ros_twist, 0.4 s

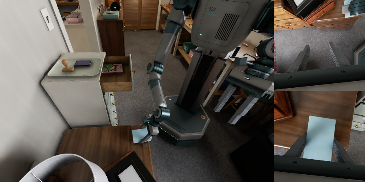R 643 -89 38, 32 -28 -91, -66 -75 0, 72. L 529 217 444, 42 -3 -91, -59 -77 -25, 61. Camera 969 132 833, -56 -46 -69, -65 76 2

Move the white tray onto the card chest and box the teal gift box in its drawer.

right_twist: {linear: {x: 0.057, y: -0.015, z: 0.206}, angular: {x: 0.00, y: 0.00, z: -0.07}}
right_gripper: {position: 0.070}
left_twist: {linear: {x: 0.000, y: 0.000, z: 0.000}, angular: {x: 0.00, y: 0.00, z: 0.00}}
left_gripper: {position: 0.061}
